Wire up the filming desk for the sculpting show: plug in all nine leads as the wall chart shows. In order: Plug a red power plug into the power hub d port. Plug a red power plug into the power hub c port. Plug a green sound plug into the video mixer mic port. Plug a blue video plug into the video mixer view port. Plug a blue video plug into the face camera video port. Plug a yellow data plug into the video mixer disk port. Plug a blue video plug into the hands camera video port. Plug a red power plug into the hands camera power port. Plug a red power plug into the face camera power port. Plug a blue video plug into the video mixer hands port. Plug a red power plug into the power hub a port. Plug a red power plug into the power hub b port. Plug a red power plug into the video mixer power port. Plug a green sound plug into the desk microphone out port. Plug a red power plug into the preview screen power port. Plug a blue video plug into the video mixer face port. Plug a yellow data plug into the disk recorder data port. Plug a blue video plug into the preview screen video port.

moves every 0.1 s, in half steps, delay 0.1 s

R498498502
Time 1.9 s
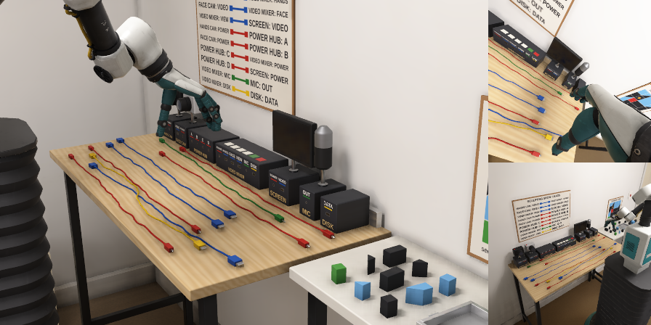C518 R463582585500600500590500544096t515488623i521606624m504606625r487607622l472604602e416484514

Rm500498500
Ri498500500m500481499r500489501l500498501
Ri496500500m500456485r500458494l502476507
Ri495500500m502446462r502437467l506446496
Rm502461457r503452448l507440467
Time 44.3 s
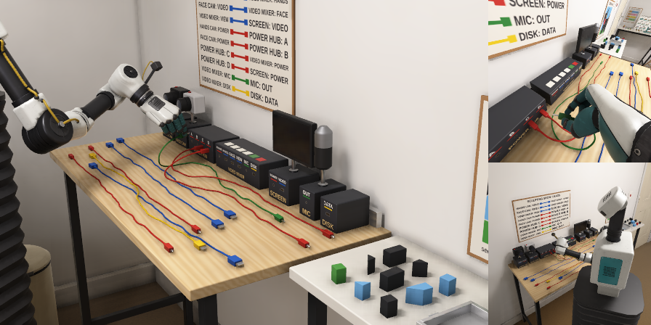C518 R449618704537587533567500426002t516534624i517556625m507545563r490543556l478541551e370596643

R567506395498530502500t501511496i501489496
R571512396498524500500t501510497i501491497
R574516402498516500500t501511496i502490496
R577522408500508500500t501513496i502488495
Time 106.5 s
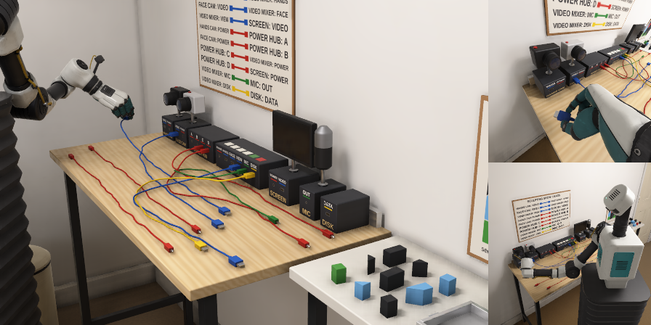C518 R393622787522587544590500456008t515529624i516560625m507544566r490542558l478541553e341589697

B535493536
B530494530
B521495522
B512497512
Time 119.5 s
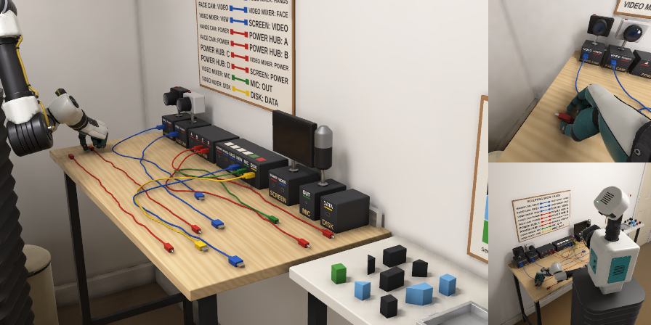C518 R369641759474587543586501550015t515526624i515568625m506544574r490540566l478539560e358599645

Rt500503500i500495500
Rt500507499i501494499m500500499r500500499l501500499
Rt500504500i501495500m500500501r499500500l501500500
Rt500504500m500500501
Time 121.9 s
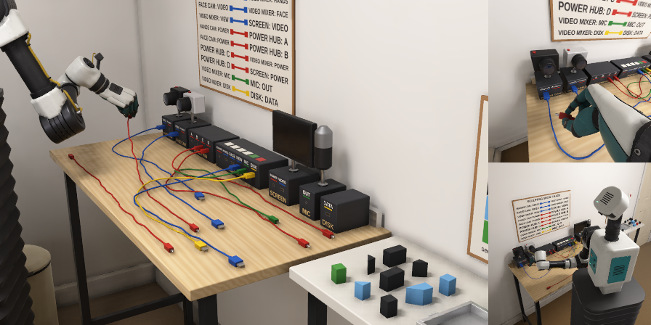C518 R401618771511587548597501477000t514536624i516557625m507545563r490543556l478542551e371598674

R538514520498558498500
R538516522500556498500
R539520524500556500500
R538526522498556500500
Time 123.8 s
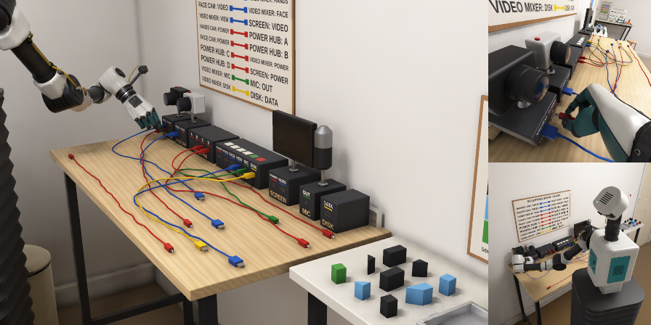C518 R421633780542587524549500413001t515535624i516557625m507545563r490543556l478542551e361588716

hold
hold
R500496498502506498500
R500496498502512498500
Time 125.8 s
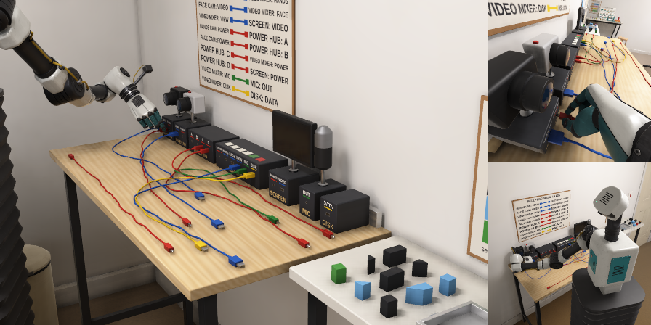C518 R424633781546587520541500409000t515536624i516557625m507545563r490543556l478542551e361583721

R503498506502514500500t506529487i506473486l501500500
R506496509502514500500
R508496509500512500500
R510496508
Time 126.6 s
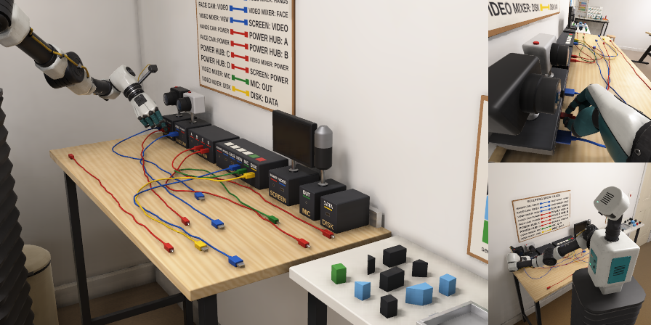C518 R426633783548587514530499405000t512539623i516559625m507545563r490543556l478542551e360572733

Rt510525488i506470485
R509496505
R509496505502500500500
hold
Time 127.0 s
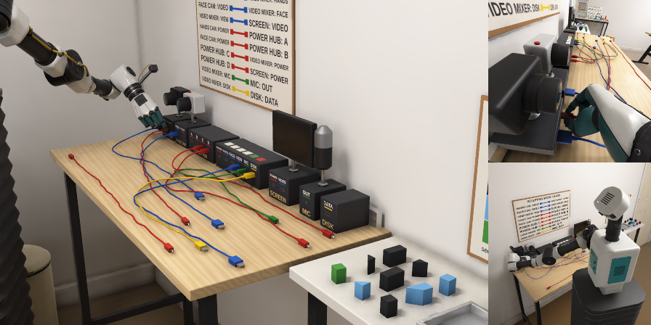C518 R426633783548587514530499405000t512539623i516559625m507545563r490543556l478542551e360571733

hold
R502496500t506513496i503484494
R495496497t501500500i500499500
R495496497t500498500i500502500
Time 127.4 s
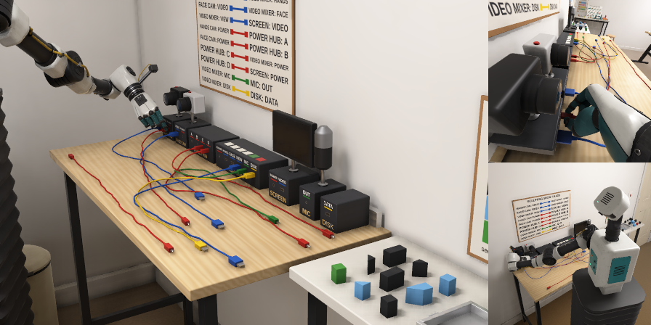C518 R426633783548587515530500405000t512538623i516559626m507545563r490543556l478542551e360572732

R495492497t500497500i499504500
R486476488500498500500t501493500i499506499m500500502r500499502l500499501
R474458480500496500500t502492501i499506500m500501504r501497503l501498505
R471458475500486498500t502494501i500503500m500499504r500498506l500499503
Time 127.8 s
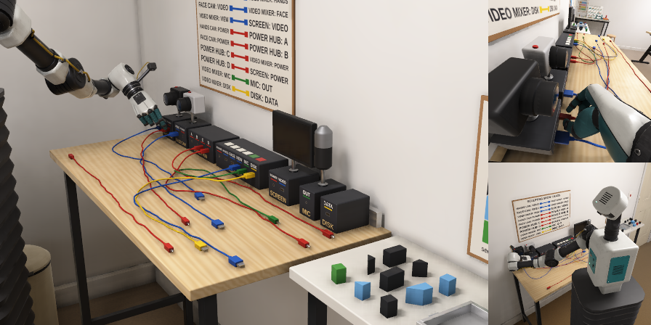C518 R424630782548587516531500405008t513532623i515565625m507545564r490542557l478541552e361577728

R473468472500474498500t502497501m500498507r500499504l501498503
R474478468500466500500i500499500r500500503l501498503
R473482464500458500500m499501504r500500502
R471486460500450500500m499500502r500500502l500500502
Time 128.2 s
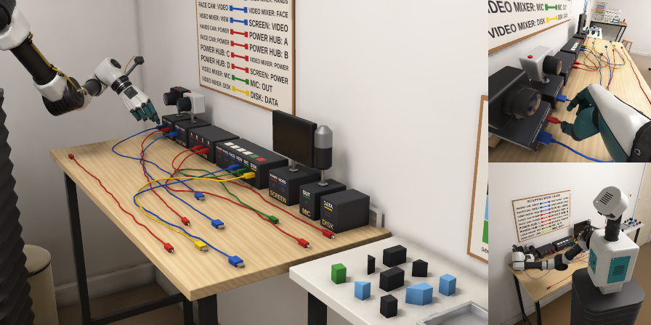C518 R418624775543586527553500415012t515528624i515567626m507544572r490540563l479538557e363592708

R468490457500448500500m500500502r500500502
R466492453500446500500m500500502r500500502l500500501
R464494454500446498500r500500502l500500501
R463494452500446498500m500500501l500500501
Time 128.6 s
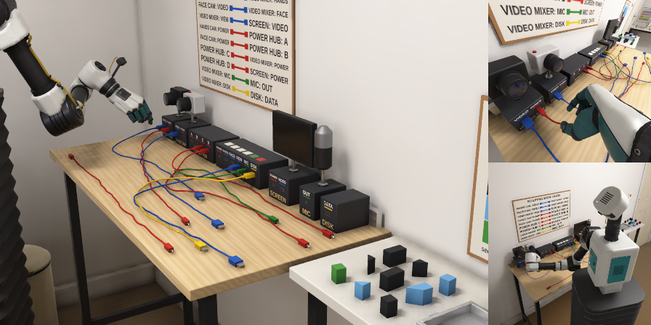C518 R411623768531586540579500439012t515528624i515566626m506544573r490540565l479539558e366598690

R461494450500448500500
R459496450500448500500
R457498451500450500500
R457498453500452500500
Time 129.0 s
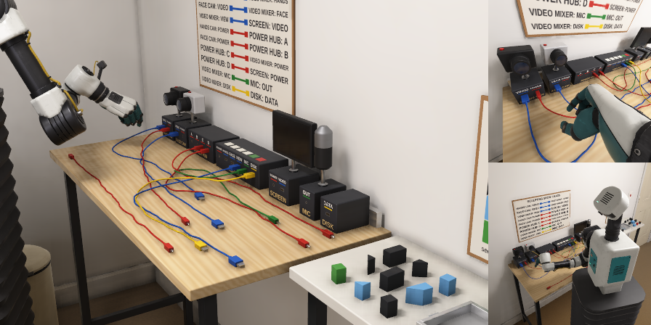C518 R401622756512586549598499478012t515528624i515566626m506543574r490540566l478539559e376595659

R462498458500458500500
R468500465500464500500
R478500479500480502500
R489498494500492502500
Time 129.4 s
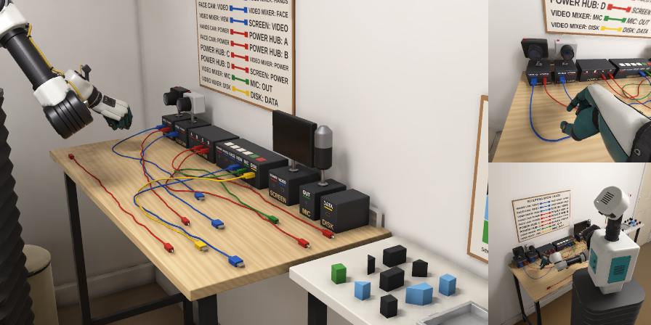C518 R395622748499586551600499503012t515528624i515566626m506543574r490540566l478539559e384585645

R496498503
hold
hold
hold
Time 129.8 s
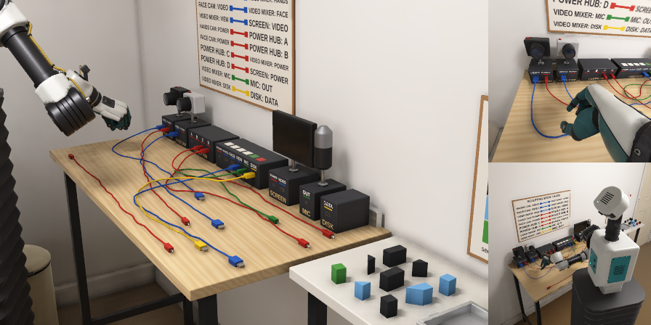C518 R394622748499586551600500504012t515528624i515566626m506543574r490540566l478539559e385584644

hold
R497500505
hold
hold
hold
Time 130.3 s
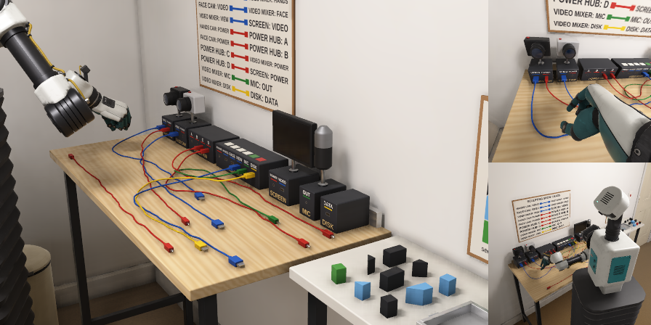C518 R394623749499586551600500503012t515528624i515566626m506543574r490540566l478539559e385585645

B499500501
B493504510
B480510527
B468515542
B462518550
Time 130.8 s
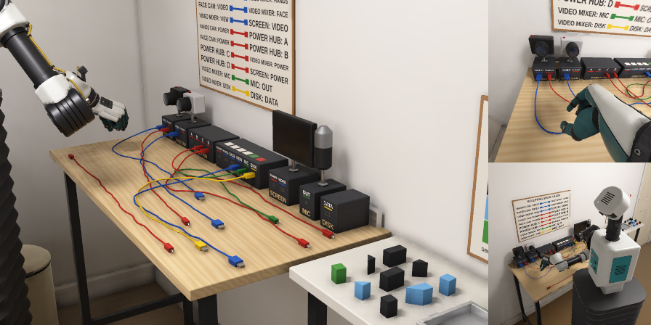C518 R388623750496587550600500509012t515528624i515566626m506543574r490540566l478539559e382585643

B464517547
B474513534
B489506515
hold
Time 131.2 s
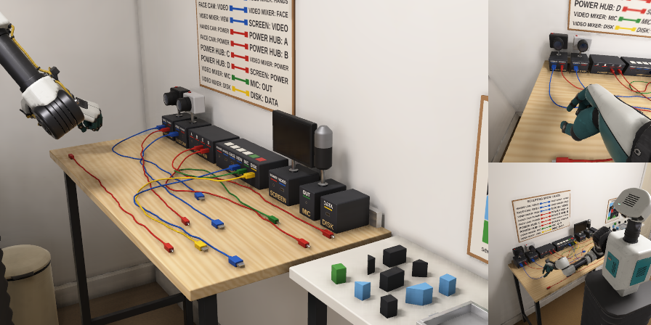C518 R371622744490586550598499520012t515528624i515566626m506543574r490540566l478539559e380585641

hold
hold
R494492491
hold
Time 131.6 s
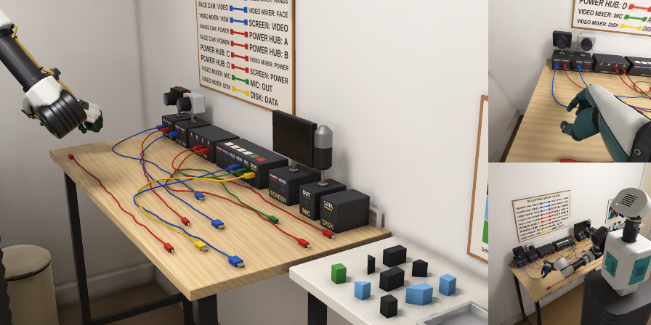C518 R372623747490586549598500521012t515528624i515566626m506543574r490540566l478539559e380585641

hold
hold
hold
hold
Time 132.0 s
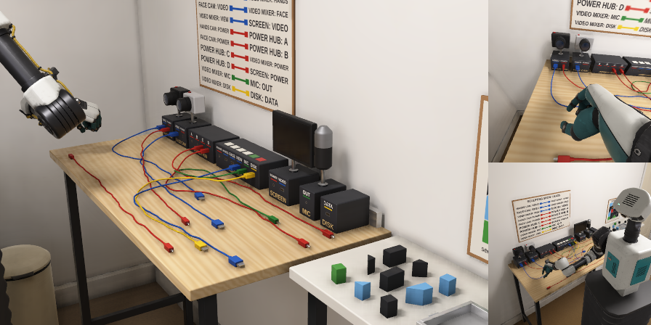C518 R371622745490586550598500521012t515528624i515566626m506543574r490540566l478539559e380585641

hold
R484498480500486500500
R471502460500472500500
R460510446498462498500
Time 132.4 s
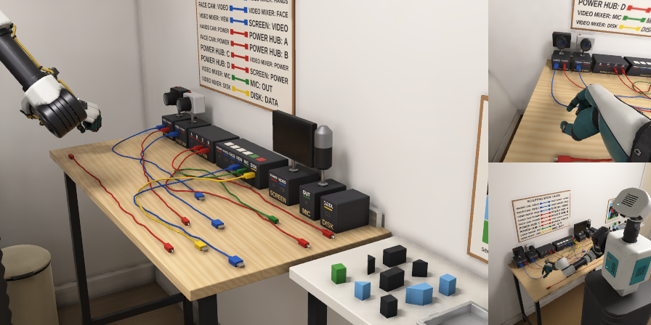C518 R370623743487586549596500527012t515528624i515566626m506543574r490540566l478539559e384580637

R458518444498460500500
R462528456498472500500
R473536472
R482526489500498500500
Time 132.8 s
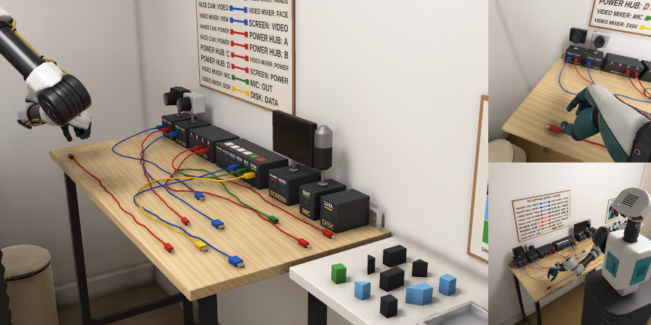C518 R363627733477587544588500548012t515528624i515566626m506543574r490540566l478539559e385575628

R491508497
hold
hold
hold
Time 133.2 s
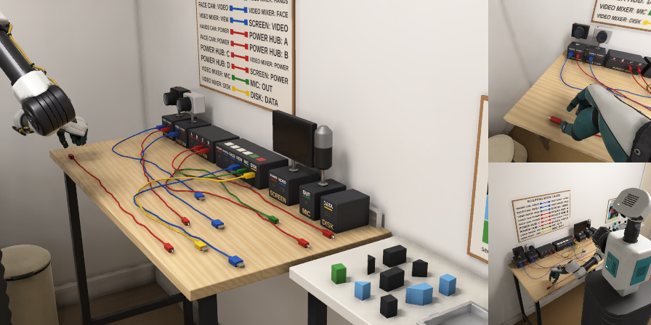C518 R361630731476587544587500548012t515528624i515566626m506543574r490540566l478539559e379578624

hold
hold
hold
R489518516
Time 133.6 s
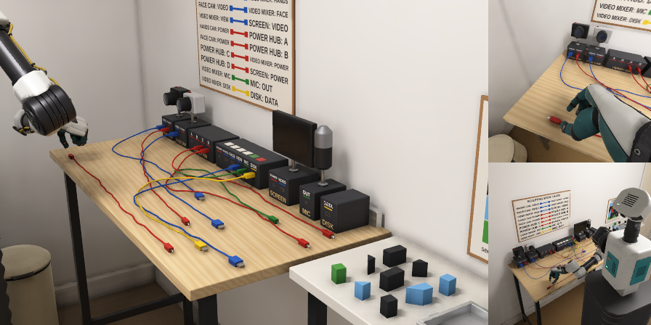C518 R361630731476587544587500548012t515528624i515566626m506543574r490540566l478539559e379578624

R481536530
R478542528
R485538519500498500500
R492526510
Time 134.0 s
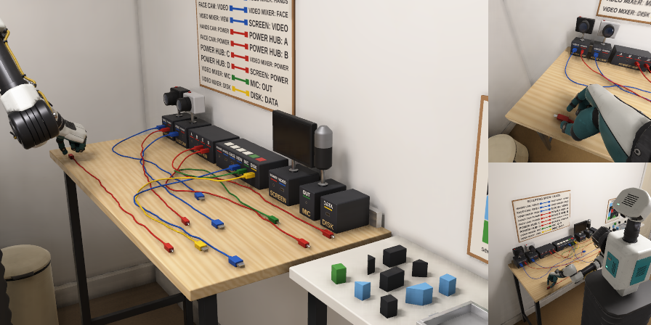C518 R357639736476587543587500549012t515528624i515566626m506543574r490540566l478539559e366588625

R498514502
hold
R498500500
hold
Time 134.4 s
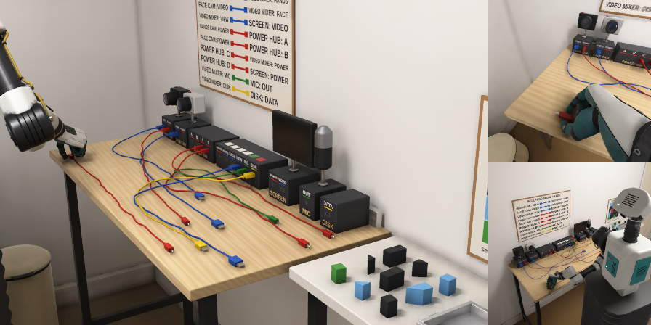C518 R358641736476587543587500549012t515528624i515566626m506543574r490540566l478539559e365589625

R496498503
Rt500499500
hold
Rt500504500i500494500
Rt500509500
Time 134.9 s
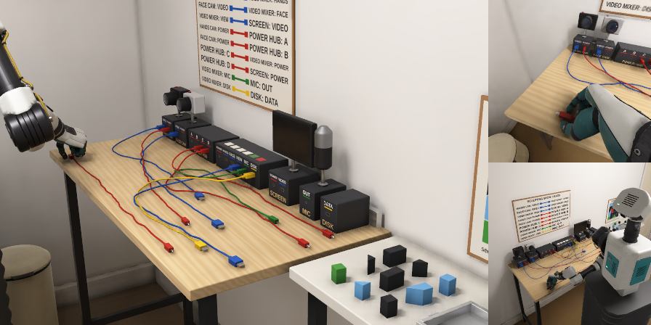C518 R357641736476587543587500549012t515528624i515566626m506543574r490540566l478539559e365589626

Rt500504500i501494500
Rt500504500i501494500
Rt500501499i501497499
Rt500507498i501493497m500500499r500501499l501501499
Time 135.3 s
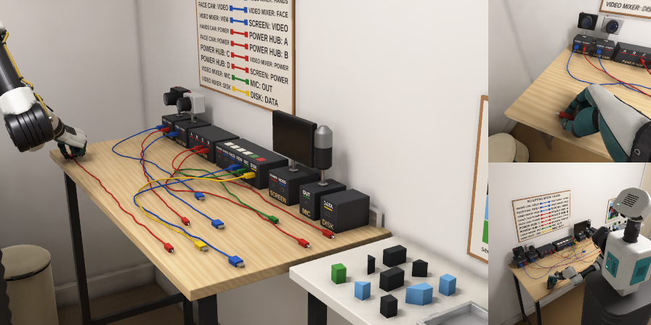C518 R357641736476587543587500549003t515534624i516559626m506543574r490540566l478539559e365589626

Rt501511497i502489496m500500497r500500497l501501497
Rt501508498i501494498
R501486504t500505499i500496499m500500497r500500497l500500497
R507462507500502500500t501505499m500500497r500500497
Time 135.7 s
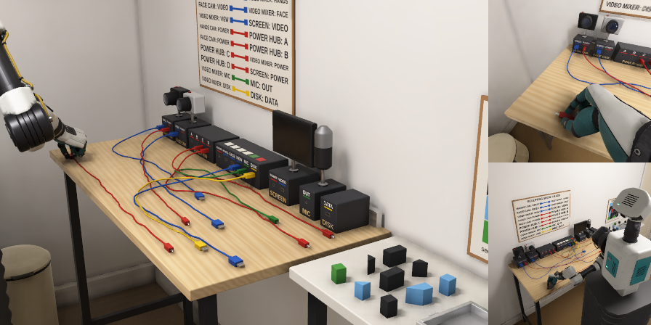C518 R357641736476587543587500549000t515535624i517558625m506544572r490540564l479540557e365589626

R523442514500514500500m500500497r500500497l500500498
R545432527500532500500i501495498m500500497r500500497l500501498
R565434537498546500500t501506498i501494498m500500497r500501498
R577442544498552498500t501507498i501493498m500500497r500501498l500501498
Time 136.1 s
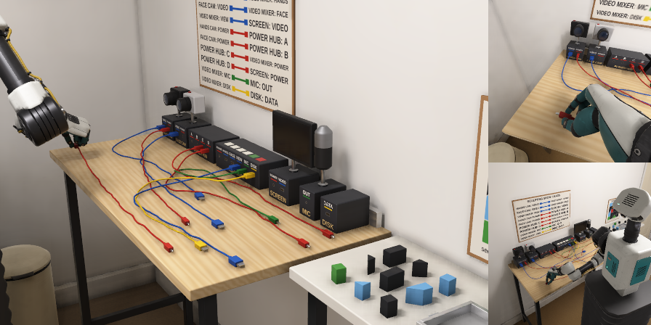C518 R363631739480587546592500539001t515535624i516558625m507544568r490540560l479540554e374586631

R581456545498554498500t501509497i501491497m500500497
R582464543500556498500t501510497i502490497r500501498l500501498
R582472539500558498500t501511496i502489496m500501498
R579478537500558498500t501513496i502487496m500501498
